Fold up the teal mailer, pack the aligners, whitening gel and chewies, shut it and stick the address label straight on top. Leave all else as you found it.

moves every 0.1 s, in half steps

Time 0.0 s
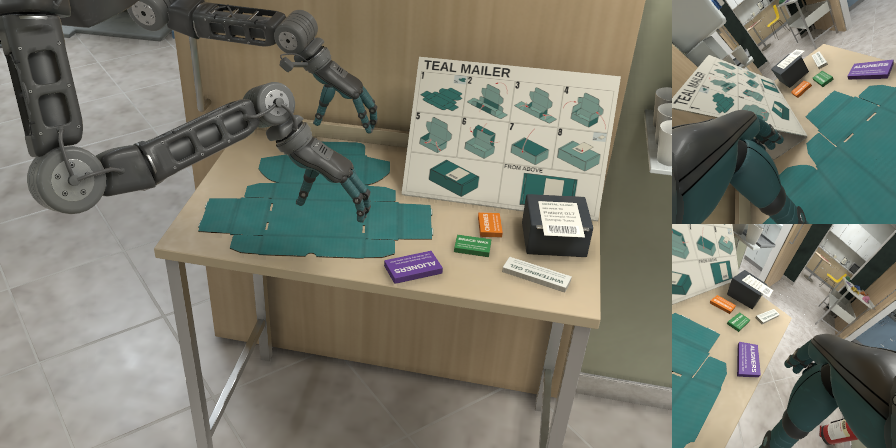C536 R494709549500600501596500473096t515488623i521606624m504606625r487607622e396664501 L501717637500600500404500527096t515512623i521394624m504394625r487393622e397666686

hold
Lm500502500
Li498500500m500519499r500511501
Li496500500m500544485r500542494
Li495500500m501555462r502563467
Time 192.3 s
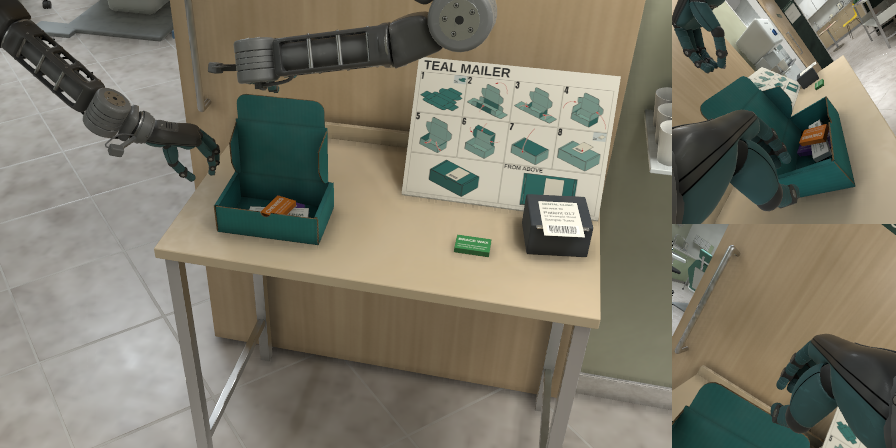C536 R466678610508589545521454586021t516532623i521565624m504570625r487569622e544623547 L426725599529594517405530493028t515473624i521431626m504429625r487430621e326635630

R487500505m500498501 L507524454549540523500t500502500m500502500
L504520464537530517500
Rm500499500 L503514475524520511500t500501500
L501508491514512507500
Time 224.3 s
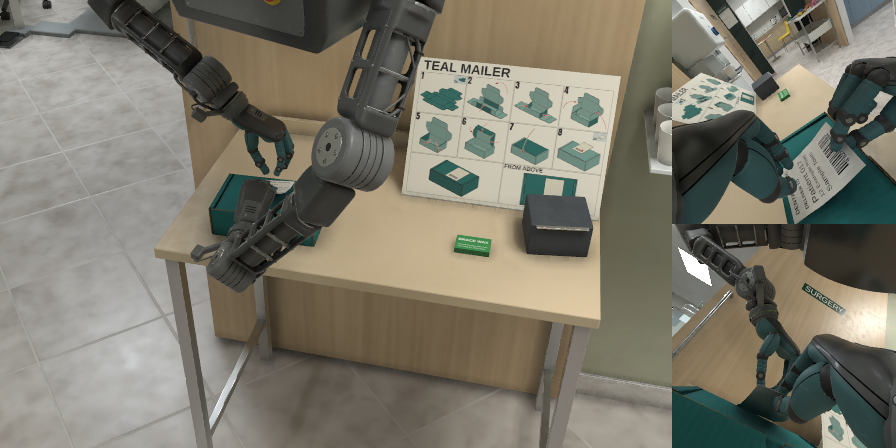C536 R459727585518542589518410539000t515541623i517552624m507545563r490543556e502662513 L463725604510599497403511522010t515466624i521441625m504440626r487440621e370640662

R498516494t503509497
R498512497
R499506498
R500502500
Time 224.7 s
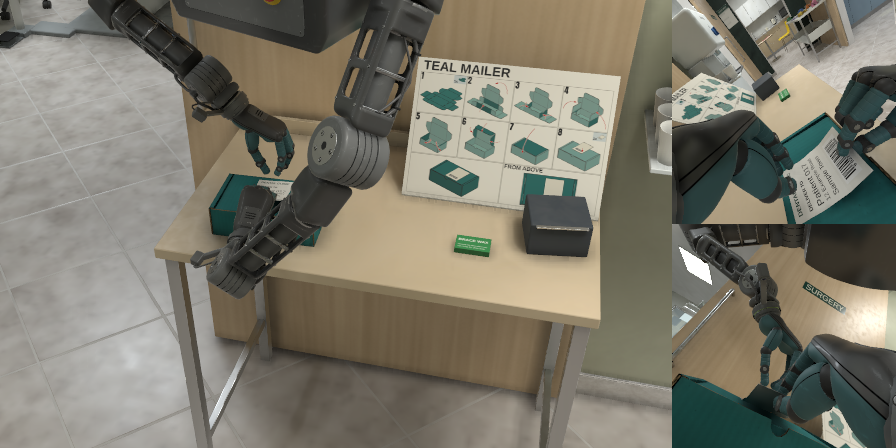C536 R459730584518542589518410539000t516541623i517552624m507545563r490543556e501663516 L463724604510599497403511522010t515466624i521441625m504440626r487440621e370640662

hold
hold
L500506500
R498502501500502500500 L499512498
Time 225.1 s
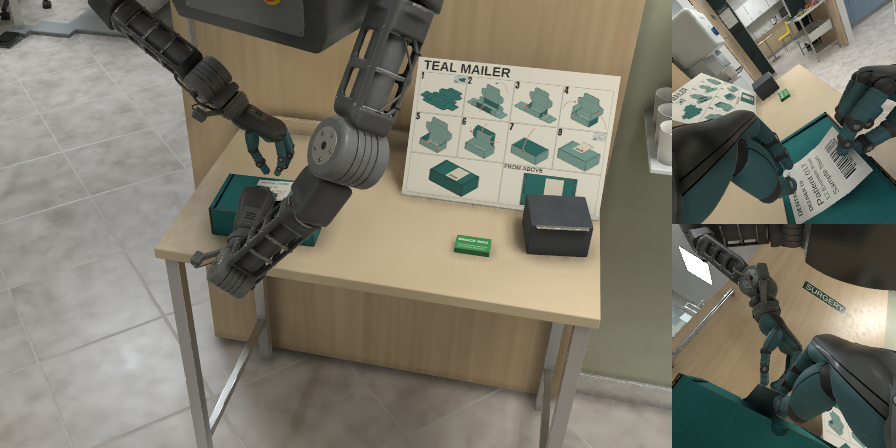C536 R459730584518542589518410539000t516541623i517552624m507545563r490543556e501663516 L463725604510599498403511522010t515466624i521441625m504440626r487440621e370640662

R499502503 L501520497
R499502506500504500500 L501524494
L501528494
R498500501500502500500 L499526496
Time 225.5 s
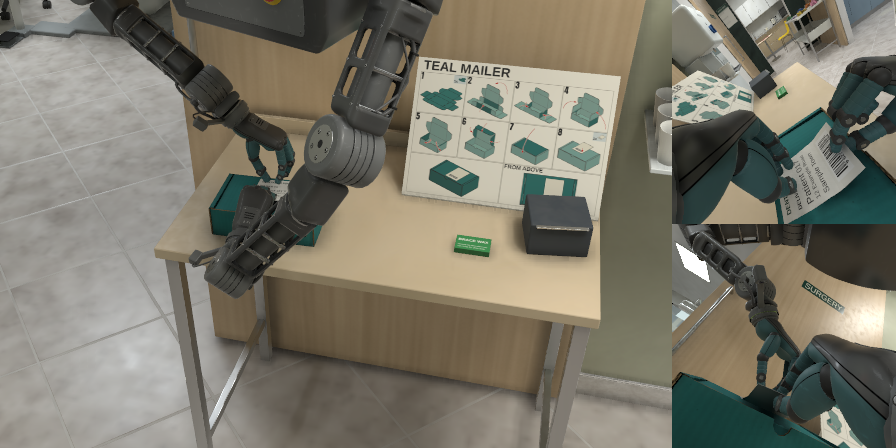C536 R459730585520542588519410539000t516541623i517552624m507545563r490543556e499663517 L463730603510599497403511522010t515466624i521441625m504440626r487440621e371643660

L499522498
L502516499
L500512500
Rt502507497i501493497 L500514500
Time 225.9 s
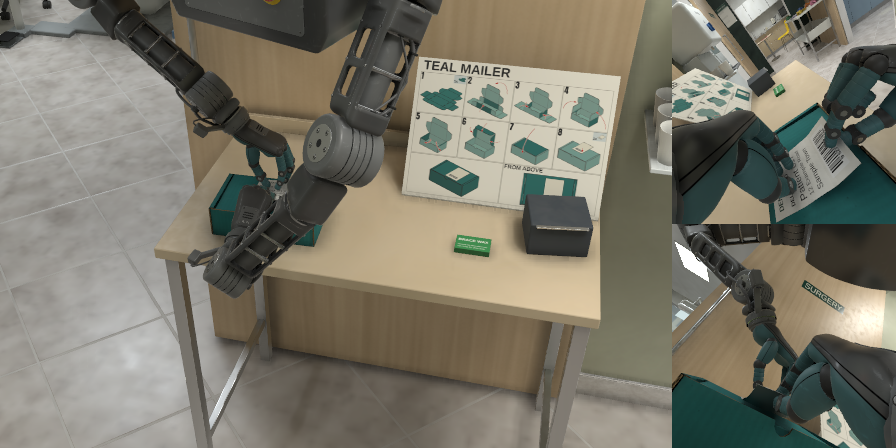C536 R458730585520542588519410539000t516541623i517552624m507545563r490543556e499663518 L463732603510599497403511522010t515466624i521441625m504440626r487440621e372644659

R503500501t501502499i501498499
Rt500499500i500501500 Lm500500499
R503496501t500497500i499503500
R501494502t500499500i499501500
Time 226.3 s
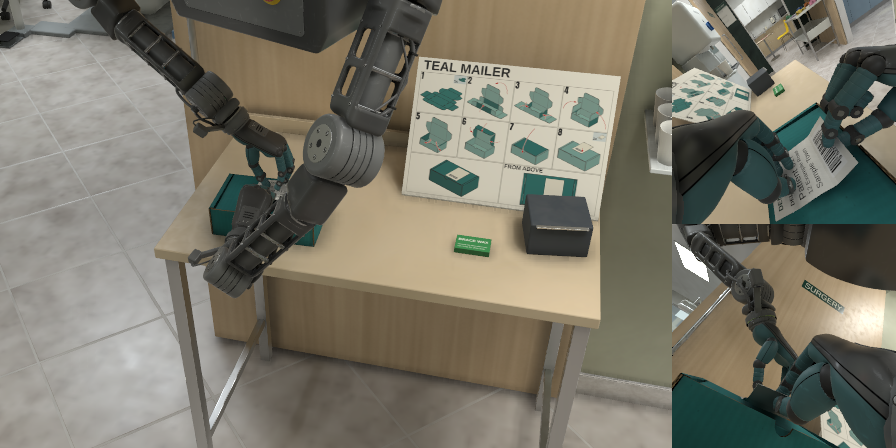C536 R458730585520542588519410539000t515540623i517553624m507545563r490543556e499663517 L463733603510599497403510522009t514465624i521441625m504441625r487440621e372644659

R503494501t500497500i499503500
R504494502t500493501i499506501m500500501r500500501 Lt501502501
R503494501t500490501i499508501m500500502r500499505 Lt502502501
R503494501t500490501i499507501m500499507r500497506
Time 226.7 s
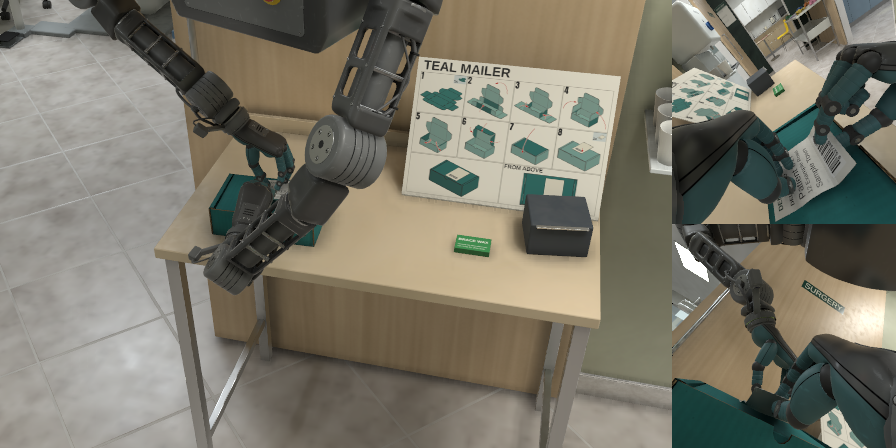C536 R459729586520542588519410539004t515533624i516559625m507545564r490542557e500663516 L463733603510599497403510522010t514465624i521441625m504440625r487440621e372644659

R503496501t500492501i499505501m500499504r500498507
Rt500494501m500497505r500499505
Rm500499504r500500504 Lt502503501
hold
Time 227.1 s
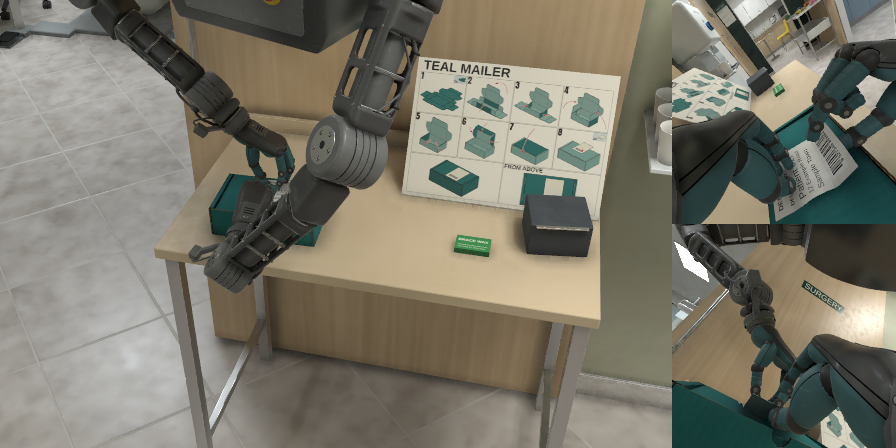C536 R459728586520542588519410539013t515525625i515564626m507542571r490540565e500662515 L463733603510599497403510522010t515465624i521441625m504440625r487440621e372644659

Rt501500500
Rt501501500m499501502
Rt500502500
Rt500502500
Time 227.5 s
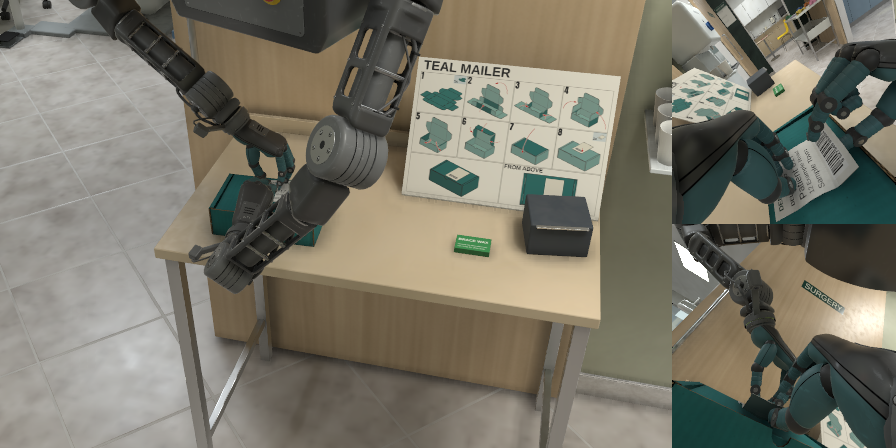C536 R459728586520542588519410539013t515526625i515564626m506543573r490540566e500662515 L463733603510599497403510522010t515465624i521441625m504441625r487440621e372644659

Rt500502500
R501498497t500502500m500500501
R500498493t500502500
R498498487 Lt502503502
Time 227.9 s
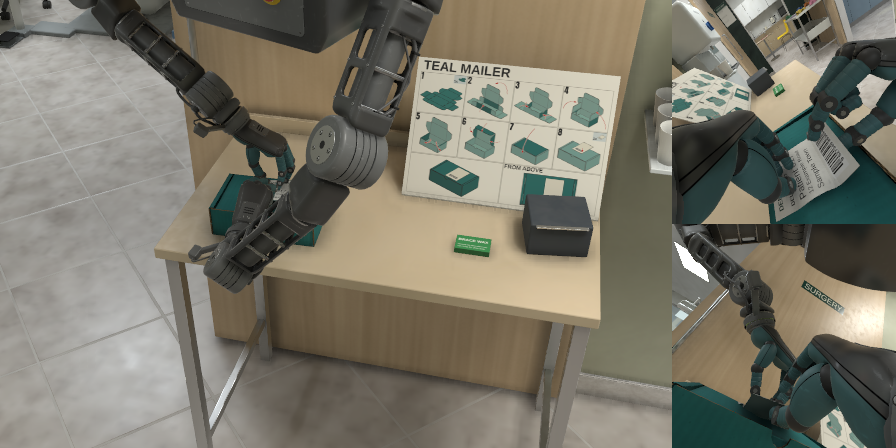C536 R459728586520542588519410539010t515528625i515564626m506543574r490540566e500662515 L463733603510599497403510522010t515465624i521441625m504441625r487440621e372644659

R496500481i500501500
R496498473
R493496466t500500499i500501500e503498493 Lt501504501
R492494460i500501500
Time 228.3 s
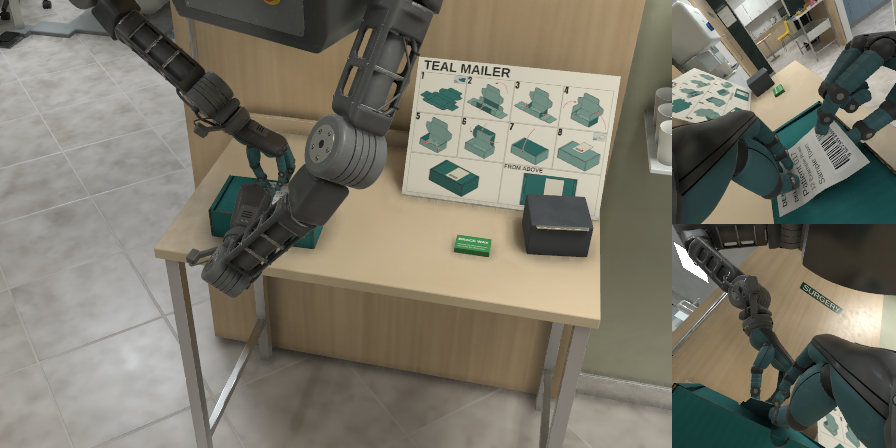C536 R458728582520542588519410539012t515527625i515565626m506543574r490540566e500662515 L463733602510599497403511522008t521463625i521441625m504441625r487440621e372644659

R492494460 Lt495507501
R491494462 Lt493508501
R492496471 Lt492510501
Rt499502500 Lt492510502
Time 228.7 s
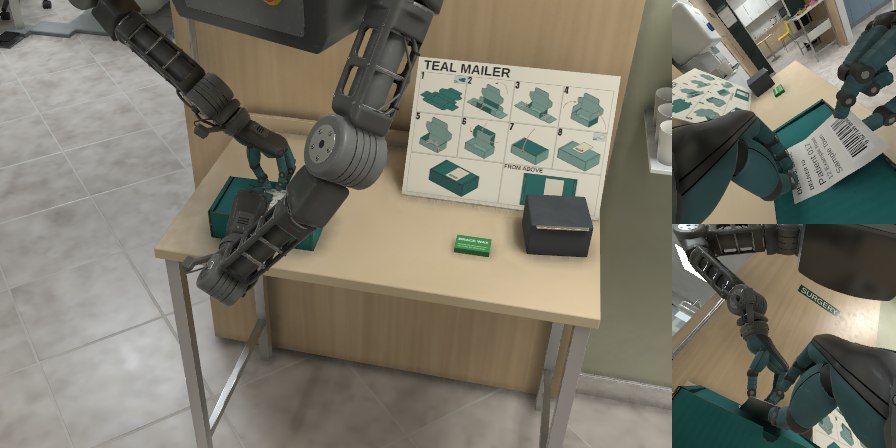C536 R457727576520542588519410539012t516528624i515566626m506543574r490540566e499661513 L463733602510599497403511521007t519462623i521441625m504441625r487440621e372644659

R499498496t499500500 Lt492511502
Lt493511502
Lt492512502
Lt492512502
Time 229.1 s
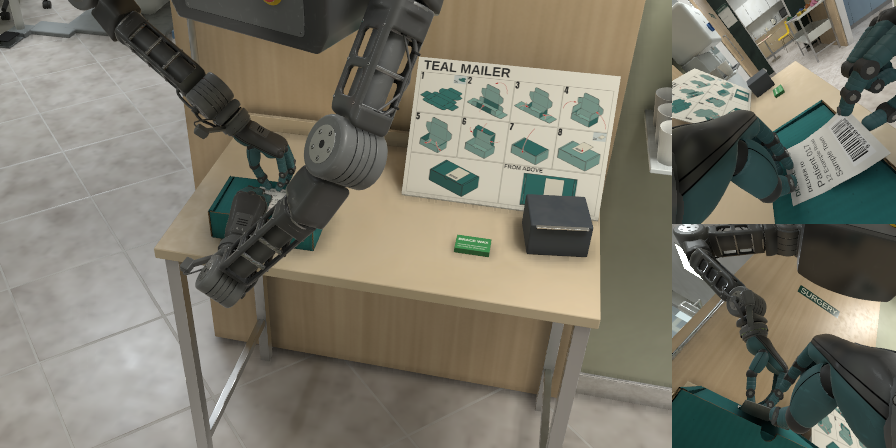C536 R457727575520542588519410539012t515528624i515566626m506543574r490540566e499661513 L463733602510599496403511521008t517463623i521441625m504441625r487440621e372644659

Lt492513502
R499500503
R499500506
Lt492514503
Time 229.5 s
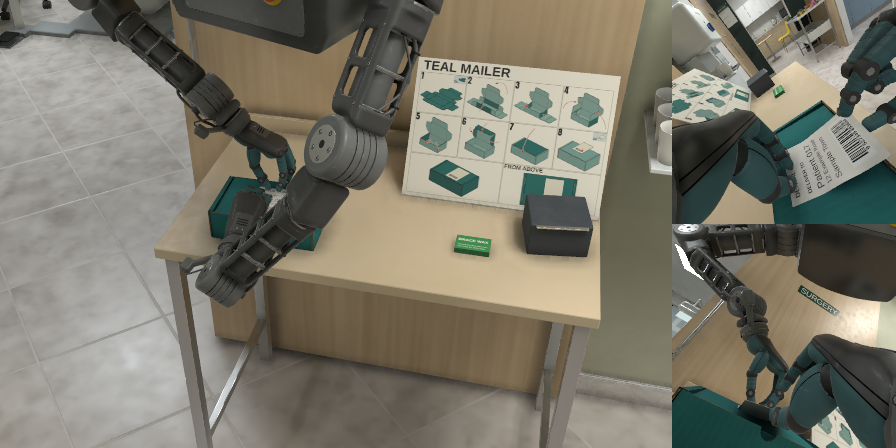C536 R456727575520542588519410539012t515528624i515566626m506543574r490540566e499661513 L463733602511599496403511521008t516464623i521441625m504441625r487440621e372645659

Lt497504501i500502499
Lt499497499i500504499m500501500
Lt499496499m500502500
Lt498505502i500498501m500500501
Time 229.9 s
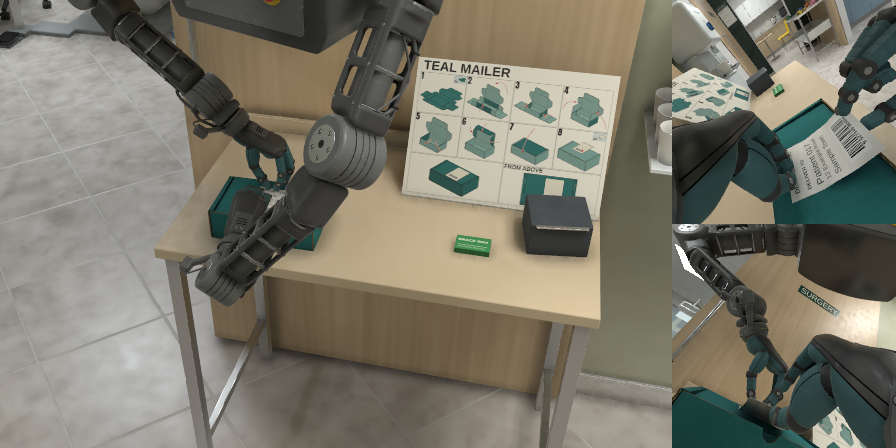C536 R456727576520542588519410539012t515528624i515566626m506543574r490540566e499661513 L463733602510599497403510521002t518460622i521444625m504441625r487440621e372644659

Lt496508503
L502506506t496510503
L500504507t495510502i500499500
L500498507t495510502
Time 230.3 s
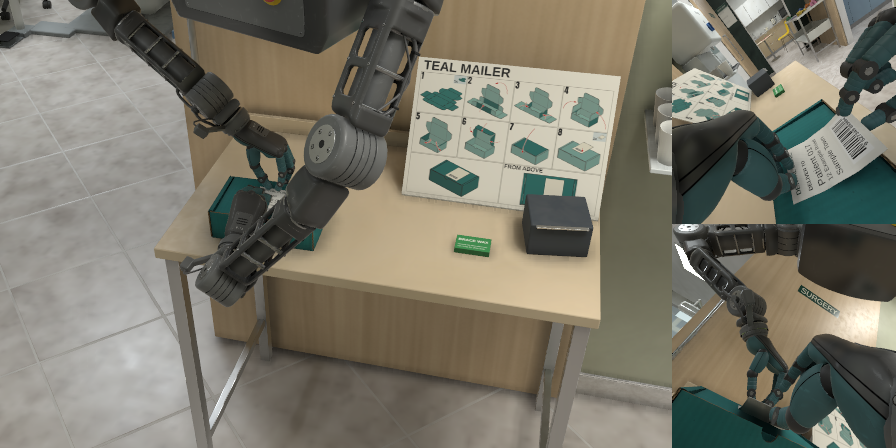C536 R456727575520542588519410539012t515528624i515566626m506543574r490540566e499661513 L463733602510599497403511521006t518462624i521441626m504441626r487440621e372644659

L498486508t494510502
L499480506t496508501
R500500500 L499480503t500499500
R501500502 L500488500t502495499
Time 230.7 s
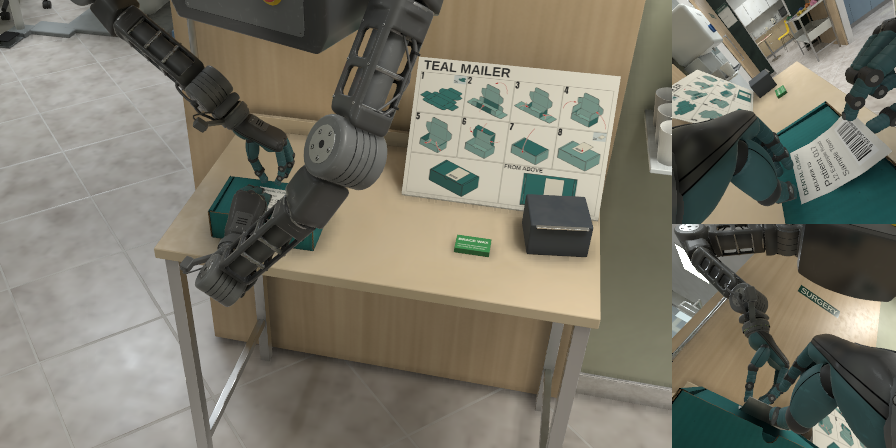C536 R456727576520542588519410539012t515528624i515566626m506543574r490540566e499661513 L463729604510599497403511522016t512472625i521441625m504441626r487440621e371642661

R502500506 L500494500t503495499
R503502508 Lt502497499
R503502508
R503500508
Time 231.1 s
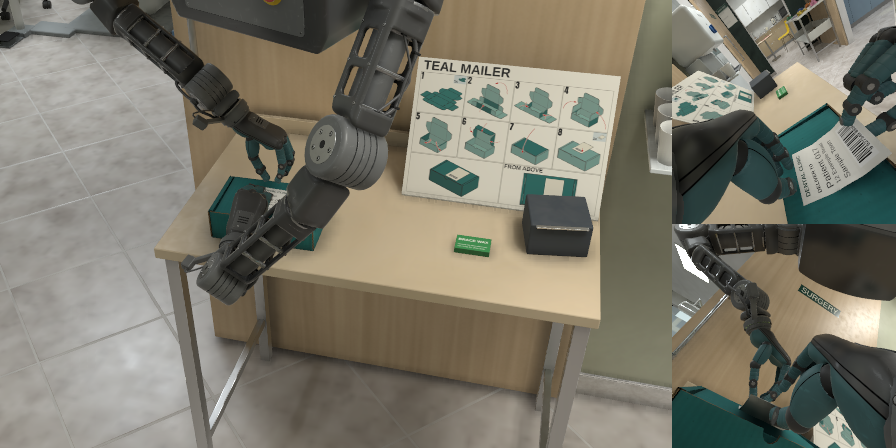C536 R457727577520542588519410539012t515528624i515566626m506543574r490540566e500661513 L463728604510599498403511522011t515466624i521441625m504441626r487440621e371642661

R502500506
R501500504
hold
hold
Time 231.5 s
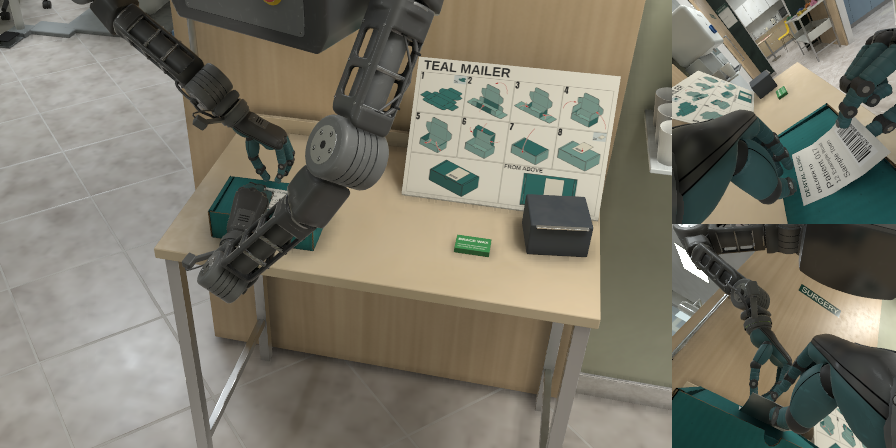C536 R457727578520542588519410539012t515528624i515566626m506543574r490540566e500661513 L463728604510599498403511522011t515466624i521441625m504441626r487440621e371642661

hold
hold
hold
R501500497
hold
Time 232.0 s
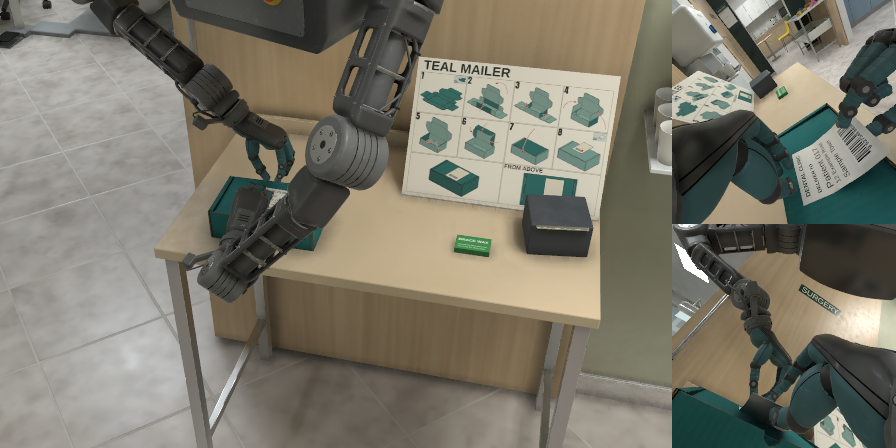C536 R457727578520542588519410539012t515528624i515566626m506543574r490540566e500661513 L463728604510599498403511522011t515466624i521441625m504441626r487440621e371642661

hold
hold
Lt500503500i500497500m500496500r500497500
R501502502 Lt500506500i500494500m500494500r500494500
R501502504 L501500497501500502500i500494500m500494500
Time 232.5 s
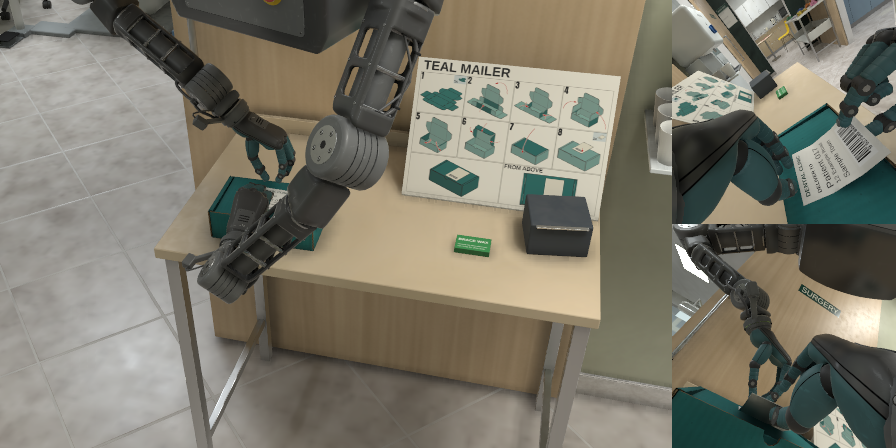C536 R457727578520542588519410539012t515528624i515566626m506543574r490540566e500661513 L463728604510599498403511522016t515469624i521438625m504437626r487437621e371642661

R502500506t500501500 L501500494t500505500i500495500m500495500r500495500
R503500508 L501500494499500503500t500504500i500495500m500495500r500496500
R503500505t500503500i500497499 L501500494t500505500i500495500m500495500r500495500
R503500505t501504499i501493498m500500499 L502500496501502502500t500505500i500495500m500495500r500495500
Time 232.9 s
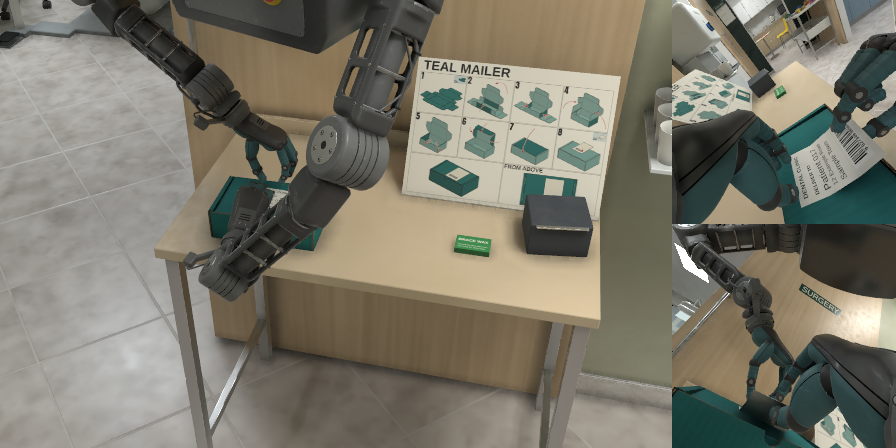C536 R457727579520542588519410539010t515529624i515565625m506543574r490540566e500661513 L463729603509600498403509522029t515475624i521431625m504431626r487431621e372643661

R502500503t500503500i500496500m500501500 L501500494501502502500t500505500i500495500m500496500r500495500
Rt500503499i500497499 L501498494t500506500i500495500m500495500r500495500
Rt501511497i501491497m500500497r500500497 L501498494499500503500t500505500i500495500m500495500r500496500
Rt500502501i500498501m500499500r500500501 Lt500506500i500495500m500495500r500495500
